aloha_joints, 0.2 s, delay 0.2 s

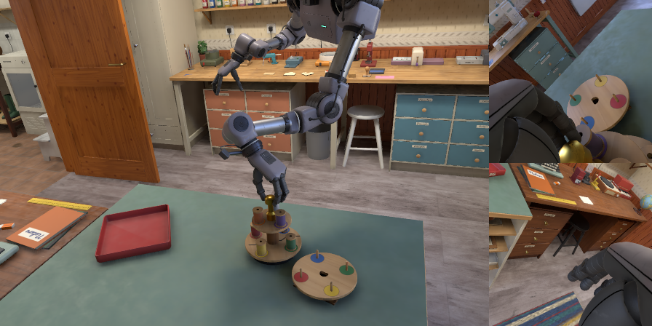R joints -33 53 138 18 -62 43, 350 -360 276, 0 0 -100, 100 0 0, 96, tips 15 -12 123, 26 105 124, 5 106 125, -16 106 122, -40 102 103. L joints 23 10 70 -24 -111 114, 457 453 182, 0 0 -100, 57 -82 0, 27, tips 15 -25 124, 22 -68 125, 5 -66 125, -12 -42 56, -28 -40 51. Torso joints 631. Base. Camera 747 1323 763, -22 -86 -45, -95 29 -9
[0.403, 0.176, 1.222, -0.426, -1.940, 1.985, 0.28, 0.015, -0.025, 0.124, 0.022, -0.068, 0.125, 0.005, -0.066, 0.125, -0.012, -0.042, 0.056, -0.028, -0.040, 0.051, -0.581, 0.926, 2.417, 0.311, -1.079, 0.746, 1.00, 0.015, -0.012, 0.123, 0.026, 0.105, 0.124, 0.005, 0.106, 0.125, -0.016, 0.106, 0.122, -0.040, 0.102, 0.103, 0.631, 0.000, 0.000, 0.000]

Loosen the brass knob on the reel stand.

[0.300, 0.175, 1.366, -0.477, -1.809, 1.723, 0.35, 0.014, -0.020, 0.124, 0.022, -0.072, 0.125, 0.005, -0.072, 0.125, -0.012, -0.042, 0.057, -0.027, -0.040, 0.051, -0.582, 0.927, 2.418, 0.310, -1.078, 0.748, 1.00, 0.015, -0.012, 0.123, 0.026, 0.105, 0.124, 0.005, 0.106, 0.125, -0.016, 0.106, 0.122, -0.040, 0.102, 0.103, 0.631, 0.000, 0.000, 0.000]
